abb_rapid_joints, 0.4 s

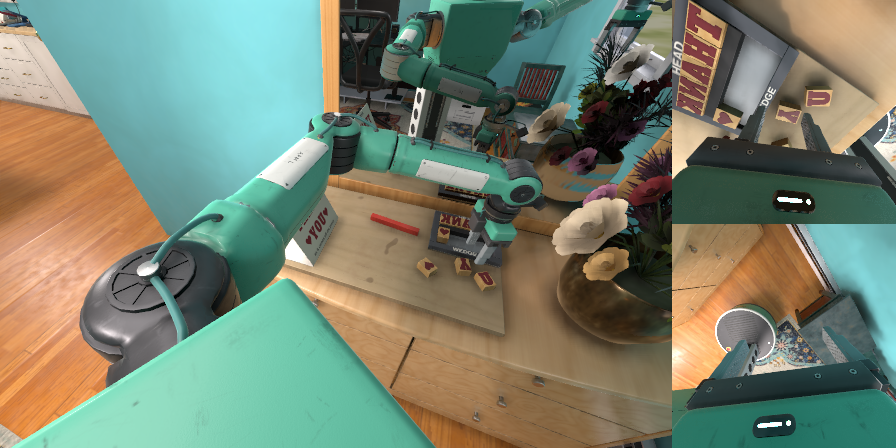R joints 22 114 -5 125 119 -91 29, 375 -439 348, 0 0 -100, 1 -100 0, 110. L joints 87 33 -96 83 88 -83 10, 672 190 85, -2 2 -100, -66 -76 0, 54. Torso joints 549. Base. Head 50 44. Camera 120 75 614, 45 55 -70, 77 -64 0
T_ROB_R: MoveAbsJ [22.3,113.7,-5.3,124.7,118.8,-91.1,29.1], vmax, fine, tool0;
T_ROB_R: g_MoveTo 110.0;
T_ROB_L: MoveAbsJ [86.8,32.7,-96.4,83.2,87.8,-83.1,10.0], vmax, fine, tool0;
T_ROB_L: g_MoveTo 53.7;
Set_torso [548.6];
Set_base [0.0,0.0,0.0];
Set_head [50.2,43.7];

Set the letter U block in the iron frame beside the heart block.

T_ROB_R: MoveAbsJ [22.3,113.6,-5.7,124.9,118.6,-90.8,29.2], vmax, fine, tool0;
T_ROB_L: MoveAbsJ [84.7,31.7,-95.4,89.9,82.7,-77.2,28.7], vmax, fine, tool0;
Set_torso [550.3];
Set_base [-0.2,-0.1,0.0];
